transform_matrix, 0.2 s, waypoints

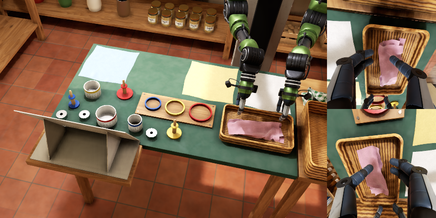R 653 -87 96, 7 0 -100, -100 0 -7, 37, tips 0 -27 146, 12 26 147, -12 26 146. L 646 90 96, 7 0 -100, 100 0 7, 36, tips 0 27 145, 12 -26 147, -12 -26 147. Base. Camera 1642 -218 1187, -63 -13 -76, -22 97 1
right matrix: -0.003 -0.998 0.067 0.653 -1.000 0.003 -0.003 -0.087 0.003 -0.067 -0.998 0.096; gripper: 0.037; thumb: 0.000 -0.027 0.146; index: 0.012 0.026 0.147; middle: -0.012 0.026 0.146
left matrix: -0.002 0.998 0.069 0.646 1.000 0.002 0.001 0.090 0.001 0.069 -0.998 0.096; gripper: 0.036; thumb: 0.000 0.027 0.145; index: 0.012 -0.026 0.147; middle: -0.012 -0.026 0.147
base: 0.000 0.000 0.000

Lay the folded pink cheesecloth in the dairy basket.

right matrix: -0.003 -1.000 0.019 0.669 -1.000 0.003 -0.001 -0.083 0.001 -0.019 -1.000 0.074; index: 0.012 0.027 0.147; middle: -0.012 0.027 0.146
left matrix: -0.002 1.000 0.021 0.656 1.000 0.002 0.003 0.084 0.002 0.021 -1.000 0.074; thumb: 0.000 0.028 0.145; middle: -0.012 -0.027 0.147
